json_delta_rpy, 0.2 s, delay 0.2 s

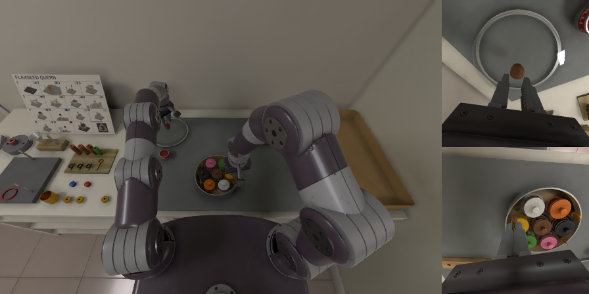R 344 -58 125, 7 1 -100, -23 97 -1, 4. L 660 292 108, 14 16 -98, -73 68 0, 26. Base. Head 0 55. Camera 15 1 790, 57 0 -82, 0 -100 0

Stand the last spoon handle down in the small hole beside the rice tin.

{"right": {"grip": 0.06}}
